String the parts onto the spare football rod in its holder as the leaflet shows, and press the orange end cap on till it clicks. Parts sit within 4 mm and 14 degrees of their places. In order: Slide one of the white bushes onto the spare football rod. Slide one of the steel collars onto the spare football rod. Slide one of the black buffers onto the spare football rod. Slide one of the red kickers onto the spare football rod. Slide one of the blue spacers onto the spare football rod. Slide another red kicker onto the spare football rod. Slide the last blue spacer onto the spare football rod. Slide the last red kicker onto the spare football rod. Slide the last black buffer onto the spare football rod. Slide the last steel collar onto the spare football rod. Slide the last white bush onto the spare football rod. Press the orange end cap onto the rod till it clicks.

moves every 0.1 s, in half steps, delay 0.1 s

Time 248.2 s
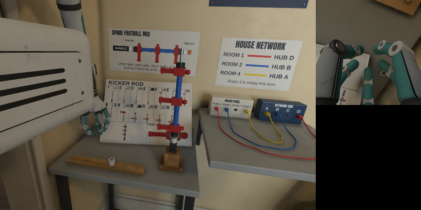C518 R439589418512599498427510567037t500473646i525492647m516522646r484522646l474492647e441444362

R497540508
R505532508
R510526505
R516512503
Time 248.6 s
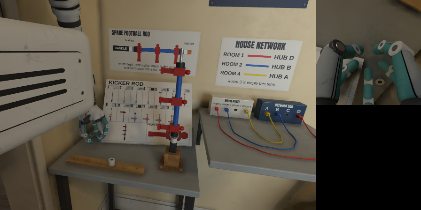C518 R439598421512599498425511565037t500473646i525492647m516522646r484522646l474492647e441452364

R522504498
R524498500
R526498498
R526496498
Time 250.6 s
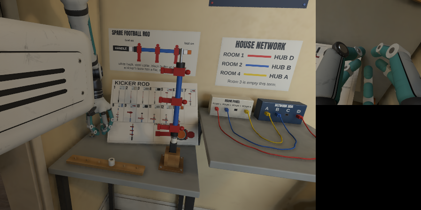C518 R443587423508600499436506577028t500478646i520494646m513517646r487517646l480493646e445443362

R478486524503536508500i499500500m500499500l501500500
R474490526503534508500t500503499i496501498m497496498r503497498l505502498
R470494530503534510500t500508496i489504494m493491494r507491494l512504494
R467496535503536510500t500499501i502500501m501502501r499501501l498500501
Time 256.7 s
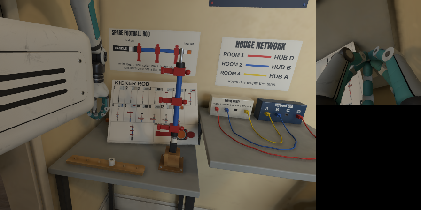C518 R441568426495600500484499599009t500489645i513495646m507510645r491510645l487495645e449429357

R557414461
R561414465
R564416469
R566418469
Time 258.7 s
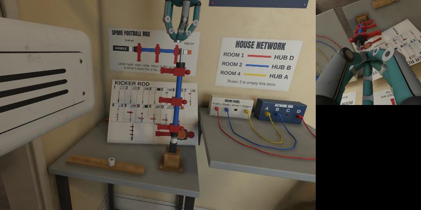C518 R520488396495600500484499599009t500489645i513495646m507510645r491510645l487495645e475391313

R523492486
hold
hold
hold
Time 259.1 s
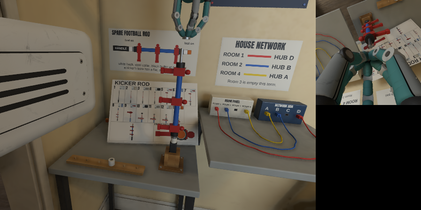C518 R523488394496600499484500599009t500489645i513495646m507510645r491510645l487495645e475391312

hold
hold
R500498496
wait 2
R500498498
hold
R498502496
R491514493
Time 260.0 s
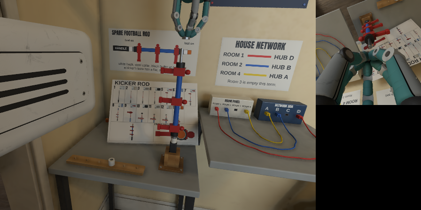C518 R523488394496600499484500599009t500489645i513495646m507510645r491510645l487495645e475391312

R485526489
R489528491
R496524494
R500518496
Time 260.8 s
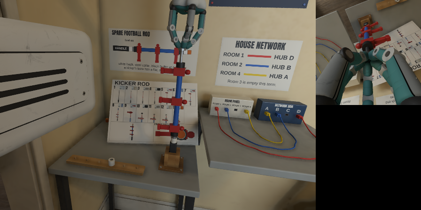C518 R521496393496600499484500599009t500489645i513495646m507510645r491510645l487495645e475392313

R500512498
R500524498
R502530498
R502530496
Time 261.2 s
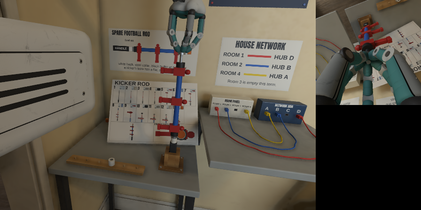C518 R521501393496600499484500599009t500489645i513495646m507510645r491510645l487495645e476393315

R500524496
R500514496
R500506498
hold
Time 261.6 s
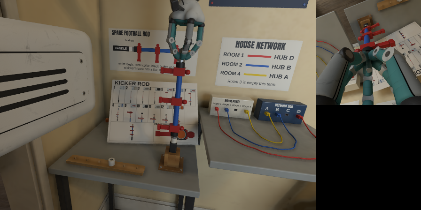C518 R521505393496600499484500599009t500489645i513495646m507510645r491510645l487495645e477393316

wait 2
R500496498t500514490i478508484m487482484r514483484l520507485
R500494498t500503496i491504493m494493493r507493493l509503493
R500492498t500491500i506499499m504506499r498505499l495499499
R500488498t500487502i511497501m507511502r494510502l490497502
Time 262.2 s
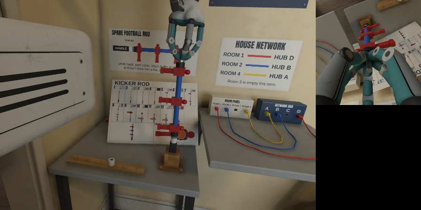C518 R521504393496600499484500599009t500488644i513495645m507510645r491510645l487495645e477393316

R500474496t500485503i512496502m508512503r493512503l488497503
R502458496t500492502m506508503r495508503l491497503
R502444498i504499501r498503501l496499501
R496438498t500501500l499500500
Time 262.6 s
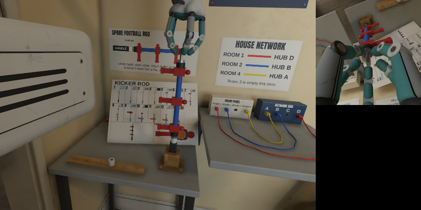C518 R521497393496600500484500599035t500474647i524492647m515520647r485520647l476492647e475391313

R475456494i499500500
R453480490500500498500
R430506483
R418526482500498498500
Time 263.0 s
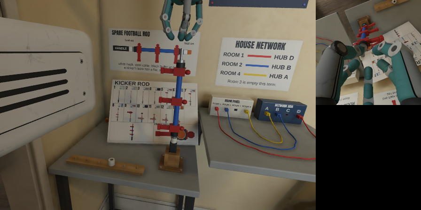C518 R513490391497600500484500599034t500475647i524492647m515521647r485520647l476492647e470388308

R424550484
R435570485500498500500
R445582488
R451586490502500500500
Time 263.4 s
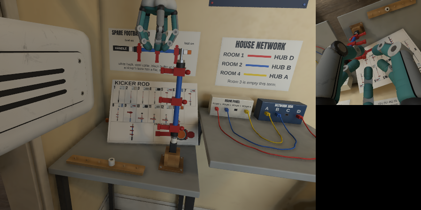C518 R497503388498600499483500598034t500475647i524492647m515521647r485520647l476492647e466388308

R455588490
R459590491500498498500
R461592493
R463592493
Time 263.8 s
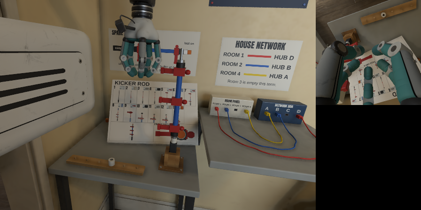C518 R487524387499600499482501598034t500475647i524492647m515521647r485520647l476492647e466392318

R465592491502500500500
R465592491
R463590493
R463592493
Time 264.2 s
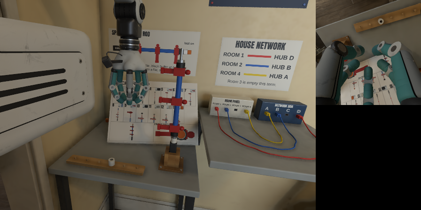C518 R479545386500600499482501598034t500475647i524492647m515521647r485520647l476492647e466400331

R465592493502498500500
R465592493
R465590493
R467584493
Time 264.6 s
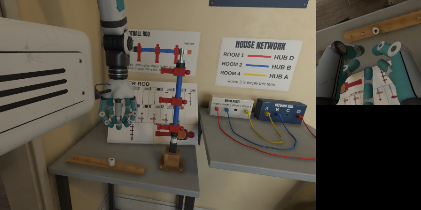C518 R471566385500600499481501598034t500475647i524492647m515521647r485520647l476492647e464412345

R475564494
R485542493
R494518496
hold
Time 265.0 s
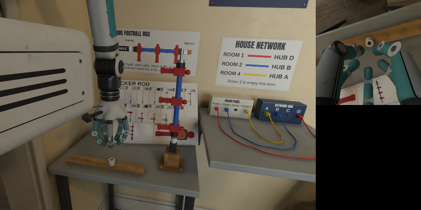C518 R466579384500600500481500598034t500475647i524492647m515521647r485520647l476492647e462420351

R502498498
hold
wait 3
R502498500
hold
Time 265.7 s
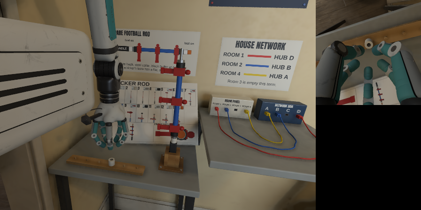C518 R466579384500600500481500598034t500475647i524492647m515521647r485520647l476492647e462420351

R502498498
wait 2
R500516498
R500534498
R500550498
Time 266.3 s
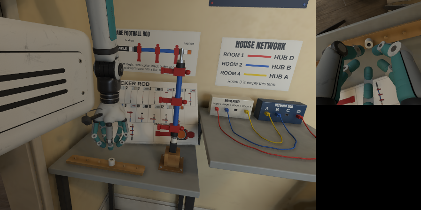C518 R465583384500600500481500598034t500475647i524492647m515521647r485520647l476492647e463423353

R500556498
R500548496
R502534498
R502526498
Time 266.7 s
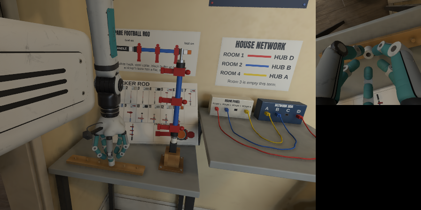C518 R465593384500600500481500598034t500475647i524492647m515521647r485520647l476492647e463433358

R502522498
hold
R500502498
hold
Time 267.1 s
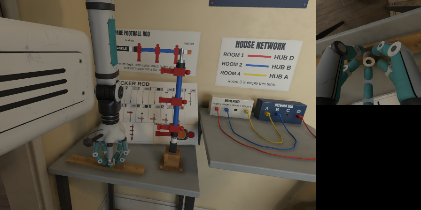C518 R465597384500600500481500598034t500475647i524492647m515521647r485520647l476492647e463436360

hold
R502498498t500502500i498501500m498498500r502498500l502500500
Rt500505500i495502500m496495500r503495500l505501500
Rt500505500r503495500
Rt500505500i495502500m496495500r504495500l505502500
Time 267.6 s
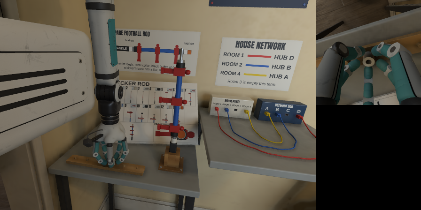C518 R465597384500600500481500598026t500479647i520493647m513517647r487517647l479493647e463436360

Rt500505500i495502500m496495500r504495500l505502500
Rt500505500i495502500m496495500r504495500l505502500
Rt500506499i494502499m496494499r504495499l506502499
Rt500502499i498501499m498497498r502498498l502501499
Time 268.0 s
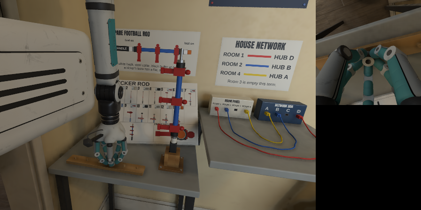C518 R465597384500600500481500598017t500483648i517495648m510514648r490513648l483494648e463435360

Rt500505497i492502496m495492495r505493495l507502496
Rt500509494i487504492m491488491r509488491l513504492
R502494498t500512493i484505490m489486489r510486490l516505490
R502476498l515505491
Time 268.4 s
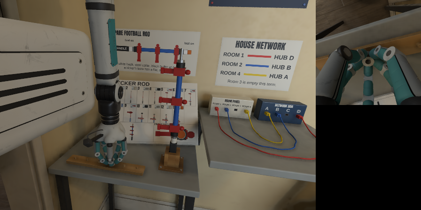C518 R465597384500600500481500598015t500484646i515495647m509512647r491512647l484495646e463435359

R502454498m490487490r510487491
R510430497m490487491
R518412499
R524402498
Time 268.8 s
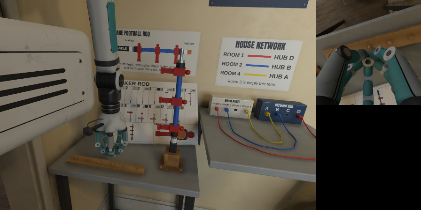C518 R467583384500600500481500598015t500484646i515496646m509512647r491512647l484495646e464423353

R530398498
R534398497
R534398497
R534398499
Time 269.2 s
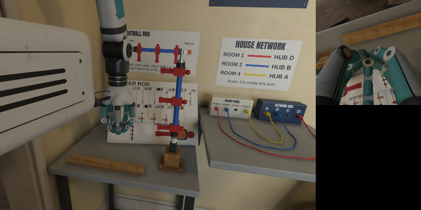C518 R474560384500600500481500598015t500484646i515496646m509512647r491512647l484495646e466406338

R536398501i485503491l515504491
R538398503
R539400505
R541400505
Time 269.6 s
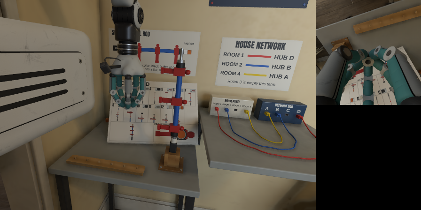C518 R482537385500600500481499598015t500484646i515495646m509512647r491512646l484495646e466395323

R541400507
R543400509
R545404510
R551406512
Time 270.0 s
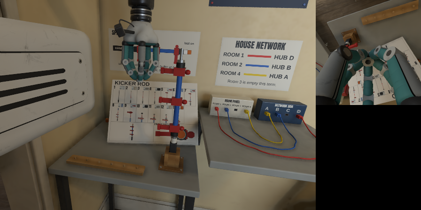C518 R492515387500600500481500598015t500484646i515495646m509512647r491512646l484495646e466389311

R559410513m489488491r511488491
R565416515
R572422516
R578430518
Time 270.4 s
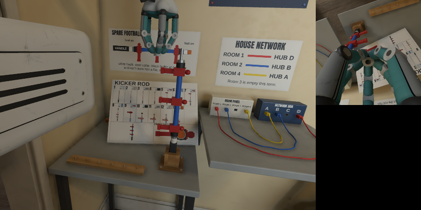C518 R506496391500600500481500598015t500484646i515495646m509512647r491512646l484495646e468388308

R579442516
R565460513
R545474508
R522486502
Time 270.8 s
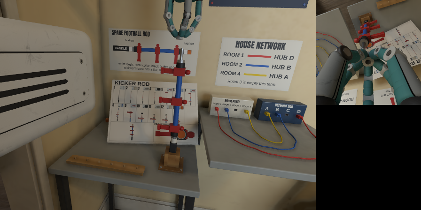C518 R520487394499600500481500598015t500484646i515495646m509512647r491512646l484495646e473390311

Ri485502492l515503492
hold
hold
hold
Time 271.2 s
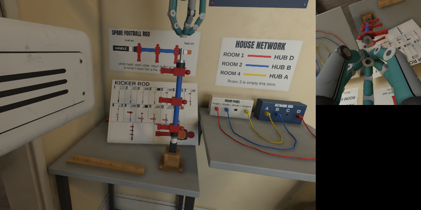C518 R521486394500600500481500598015t500484646i515495646m509512647r491512646l484495646e473390311

hold
R500512494
R499524488
R499528488
R499528492
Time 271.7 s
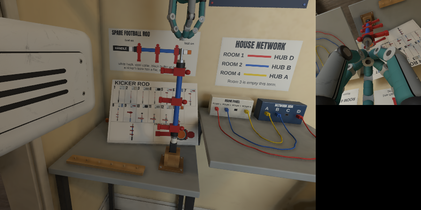C518 R521490393500600500481500598015t500484646i515495646m509512647r491512646l484495646e473390311

R500522494
R500514496
R500508498
R500508498
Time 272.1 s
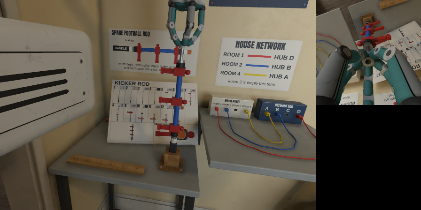C518 R521494393500600500481500598015t500484646i515495646m509512647r491512646l484495646e474391312

hold
hold
hold
R502514496
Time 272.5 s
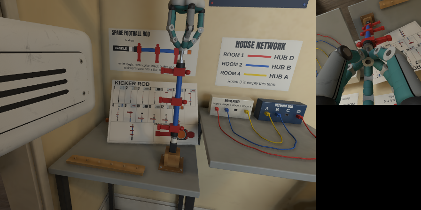C518 R521495393500600500481500598015t500484646i515495646m509512647r491512646l484495646e474391312

R502530498
R500530498
R500522498
R500510496
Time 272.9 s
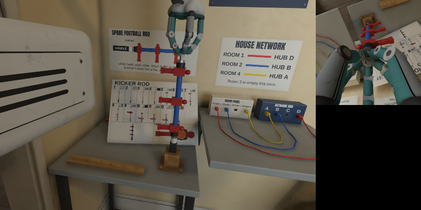C518 R521501393500600500481500598015t500484646i515495646m509512647r491512646l484495646e475392314

Ri484502491m489489491r510489492
hold
hold
Rt500509496i488501494m492491494r508491494l512503494
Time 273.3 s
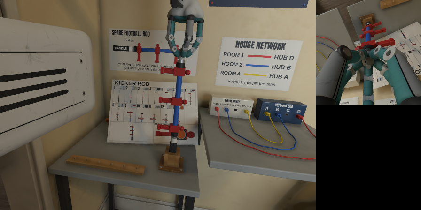C518 R521502393500600500481500598015t500484646i515495646m509512647r491512647l484495646e475392314

Rt500503498i496500498m497497498r503497498l504501498
Rt500499500i501500500m500501500r500501500l499500500
Rm500501500
Rt500499500m500501500r500501500
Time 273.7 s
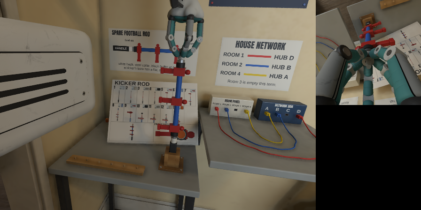C518 R521502393500600500481500598019t500482647i517495647m510514647r490514647l482494647e475392314

Ri500500499m500501499r500501499l499500499
Rt500497499i503499499m501502499r498502499l497499499
Rt500494499i507497499m505507499r495506499l493497499
Rt500493500i507497500r495507500l493498500
Rt500496501i505498501r497505501l496499501
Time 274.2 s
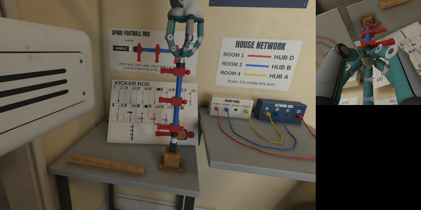C518 R521502393500600500481500598026t500478646i520493646m512517646r487517646l479493646e475392314

R500496498m502502501
R500484498
R500470498
R500452498
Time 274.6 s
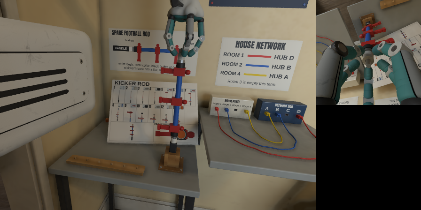C518 R521500393500600500481500598034t500476647i524492647m515521647r485521647l476492647e475391313

R500442498
R502448498
R502466498498500500500
R500482498
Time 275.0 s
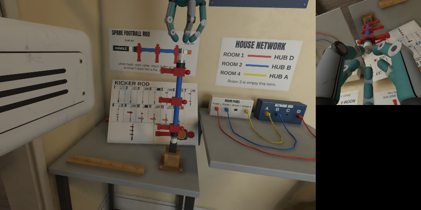C518 R521489393500600500481500598034t500476647i524492647m515521647r485521647l476493647e473390310

hold
hold
hold
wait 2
B505499500
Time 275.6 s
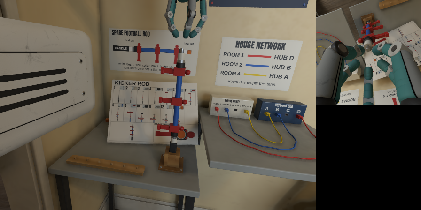C518 R520488393500600499481501598034t500476647i524492647m515521647r485521647l476493647e473390310

B514497500
B524494500
B532492500
B538491501
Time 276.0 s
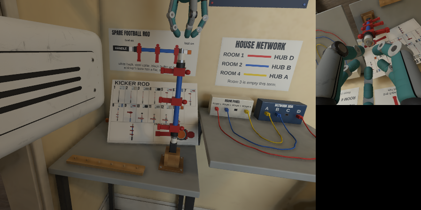C518 R524487399500600500481500598034t500476647i524492647m515521647r485521647l476493647e478390319

B543491501
B545490501
B544490500
R502498496 B540491500
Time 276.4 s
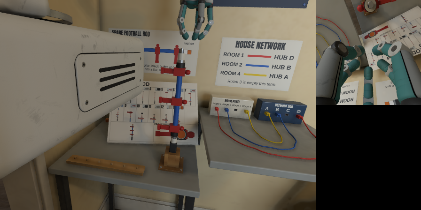C518 R533488417500600499481501598034t500476647i524492647m515521647r485521647l476493647e487390337

B536492501
B529494501
B520496500
B511497500
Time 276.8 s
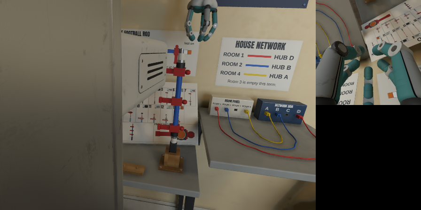C518 R541488431500600499481501598034t500476647i524492647m515521647r485521647l476493647e493390348

hold
hold
hold
hold
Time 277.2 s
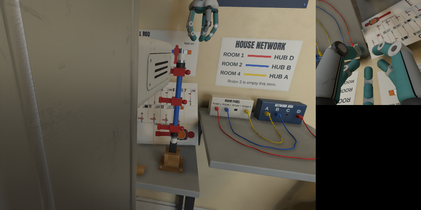C518 R541487431500600499481501598034t500476647i524492647m515521647r485521647l476493647e494390349

hold
hold
hold
hold
